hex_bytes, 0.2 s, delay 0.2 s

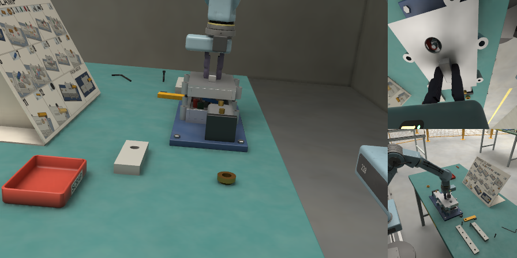R 70 200 1041, 0 100 0, 100 0 -3, 17. Base. Camera 317, 3 31 95, 100 -8 0

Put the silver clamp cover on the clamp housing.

7FF80D83B800800800E43800800800
